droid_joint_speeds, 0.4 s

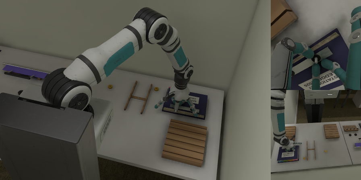R joints 32 69 80 1 31 -33, 561 -308 38, 0 0 -100, 100 2 0, 24, tips 0 -20 132, 101 -33 139, 11 16 132, -11 16 132, -100 -32 139. Torso joints 836. Base. Camera -487 -351 1135, 70 18 -69, 27 -96 2

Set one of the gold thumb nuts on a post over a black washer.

[0.00, -0.04, 0.03, 0.00, 0.02, 0.01, 0.82, 0.000, -0.006, 0.002, 0.015, -0.004, -0.016, 0.000, 0.000, 0.000, -0.001, 0.002, 0.000, -0.013, -0.005, -0.010, 0.000, 0.000, 0.000, 0.000]
